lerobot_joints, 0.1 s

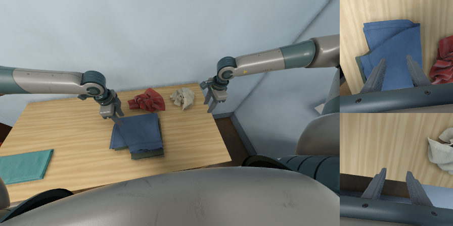R joints 102 55 -122 126 -97 68 -21, 475 -291 981, 0 0 -100, 100 2 0, 51. L joints 95 45 -113 128 81 -73 -6, 466 208 982, 0 0 -100, 100 1 0, 50. Torso joints 814. Base. Head -9 57. Camera 125 -11 1525, 53 -8 -84, -15 -99 0
{"right_j1.pos": 102.5, "right_j2.pos": 55.0, "right_j3.pos": -121.9, "right_j4.pos": 126.0, "right_j5.pos": -97.1, "right_j6.pos": 68.1, "right_j7.pos": -20.6, "right_grip.pos": 40, "left_j1.pos": 95.4, "left_j2.pos": 45.4, "left_j3.pos": -112.8, "left_j4.pos": 128.1, "left_j5.pos": 81.0, "left_j6.pos": -72.6, "left_j7.pos": -5.9, "left_grip.pos": 39, "t1.pos": 813.6, "forward.pos": 0.0, "left.pos": 0.0, "turn_left.pos": 0.0, "pan.pos": -8.7, "tilt.pos": 57.3}

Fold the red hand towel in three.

{"right_j1.pos": 101.3, "right_j2.pos": 51.1, "right_j3.pos": -120.3, "right_j4.pos": 123.8, "right_j5.pos": -96.1, "right_j6.pos": 68.0, "right_j7.pos": -11.4, "right_grip.pos": 40, "left_j1.pos": 95.4, "left_j2.pos": 45.5, "left_j3.pos": -112.8, "left_j4.pos": 128.0, "left_j5.pos": 81.0, "left_j6.pos": -72.6, "left_j7.pos": -6.0, "left_grip.pos": 39, "t1.pos": 813.6, "forward.pos": 0.0, "left.pos": 0.0, "turn_left.pos": 0.0, "pan.pos": -8.7, "tilt.pos": 57.3}
